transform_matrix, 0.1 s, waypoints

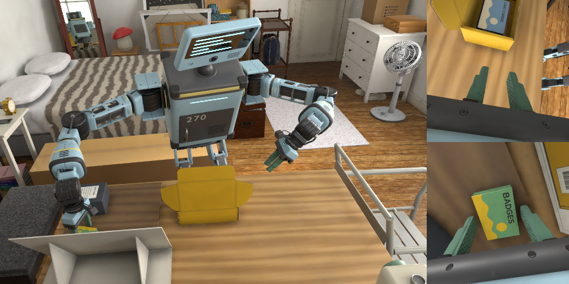R 482 -587 832, -2 0 -100, 90 -44 -1, 70. L 500 146 979, -13 -63 -76, -98 20 0, 31. Base. Camera 1465 -333 1767, -82 22 -54, 28 96 -3
right matrix: 0.444 0.896 -0.017 0.482 0.896 -0.444 -0.003 -0.587 -0.010 -0.014 -1.000 0.832; gripper: 0.070
left matrix: -0.154 -0.979 -0.131 0.500 -0.746 0.202 -0.634 0.146 0.647 0.001 -0.762 0.979; gripper: 0.031
base: 0.000 0.000 0.000

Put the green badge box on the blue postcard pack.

right matrix: 0.443 0.896 -0.016 0.482 0.896 -0.443 -0.004 -0.587 -0.010 -0.012 -1.000 0.825
left matrix: -0.154 -0.979 -0.132 0.500 -0.746 0.202 -0.634 0.146 0.648 0.001 -0.762 0.978
